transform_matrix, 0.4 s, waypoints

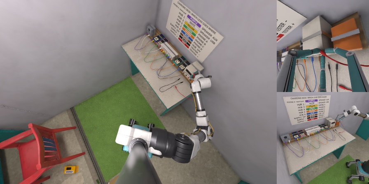R 712 -401 158, 69 0 -72, -72 0 -69, 16, tips 0 -16 200, 12 7 200, -12 7 199. Base. Camera 28 -5 1142, 35 10 -93, 24 -97 -1
matrix: -0.004 -0.721 0.693 0.712 -1.000 0.004 -0.001 -0.401 -0.002 -0.693 -0.721 0.158; gripper: 0.016; thumb: 0.000 -0.016 0.200; index: 0.012 0.007 0.200; middle: -0.012 0.007 0.199
base: 0.000 0.000 0.000

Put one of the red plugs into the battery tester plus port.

matrix: 0.014 -0.524 0.852 0.713 -1.000 -0.004 0.014 -0.401 -0.004 -0.852 -0.524 0.155; gripper: 0.014; thumb: 0.000 -0.012 0.199; index: 0.011 0.007 0.200; middle: -0.011 0.006 0.200
